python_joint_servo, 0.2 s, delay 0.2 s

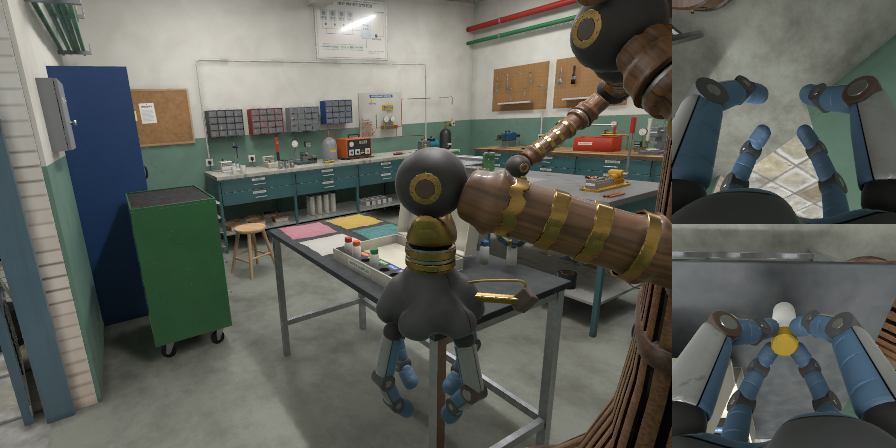R joints 91 86 -136 124 56 -56 -65, 357 -477 108, 0 0 -100, -35 94 0, 25, tips 0 -21 178, 22 0 179, 0 23 178, -22 0 178. L joints -41 -51 81 128 53 -107 -39, 231 623 230, 0 0 -100, -90 44 0, 56, tips 0 37 179, 38 0 179, 0 -38 179, -38 0 179. Torso joints 525. Base. Camera 52 1057 590, 57 -78 -26, -82 -58 -5
right.servo_j([1.594, 1.501, -2.380, 2.164, 0.980, -0.974, -1.139])
right.gripper.move(0.025)
right.move_thumb(0.000, -0.021, 0.178)
right.move_index(0.022, 0.000, 0.179)
right.move_middle(0.000, 0.023, 0.178)
right.move_ring(-0.022, 0.000, 0.178)
left.servo_j([-0.711, -0.889, 1.412, 2.236, 0.927, -1.866, -0.688])
left.gripper.move(0.056)
left.move_thumb(0.000, 0.037, 0.179)
left.move_index(0.038, 0.000, 0.179)
left.move_middle(0.000, -0.038, 0.179)
left.move_ring(-0.038, 0.000, 0.179)
torso.move(0.525)
base.move(0.000, 0.000, 0.000)

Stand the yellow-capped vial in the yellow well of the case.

right.servo_j([1.574, 1.578, -2.289, 2.310, 1.045, -1.054, -1.051])
right.gripper.move(0.011)
right.move_thumb(0.000, -0.010, 0.172)
right.move_index(0.005, 0.000, 0.169)
right.move_middle(0.000, 0.006, 0.169)
right.move_ring(-0.006, 0.000, 0.169)
left.servo_j([-0.712, -0.889, 1.412, 2.236, 0.928, -1.867, -0.688])
left.move_thumb(0.000, 0.038, 0.179)
left.move_index(0.039, 0.000, 0.179)
left.move_middle(0.000, -0.037, 0.178)
